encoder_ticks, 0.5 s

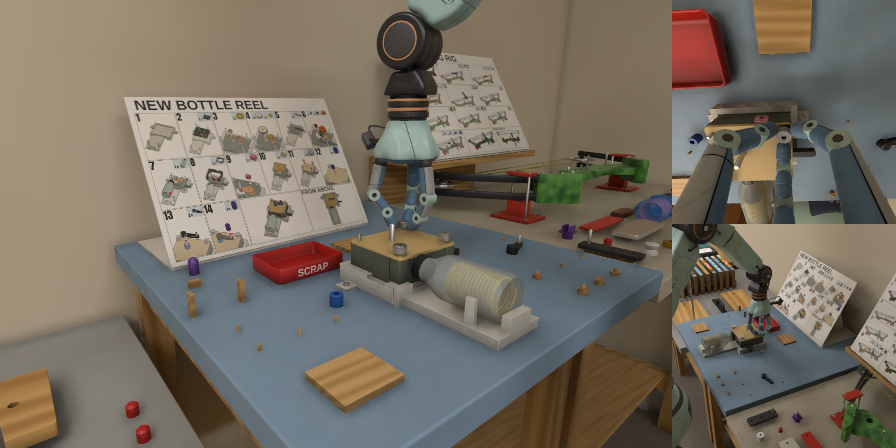R joints -18 21 110 -4 42 143, 423 143 77, 0 0 -100, -53 -85 0, 18, tips 0 -17 147, 15 9 147, -15 8 146. Torso joints 283. Base. Camera -22 610 243, 77 -58 -26, -60 -80 -1
1839,2288,3300,2007,2524,3676,18,0,-17,147,15,9,147,-15,8,146,283,0,0,2048

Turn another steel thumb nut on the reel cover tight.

1838,2286,3303,2008,2520,2952,18,0,-17,147,14,9,147,-15,8,146,283,0,0,2048
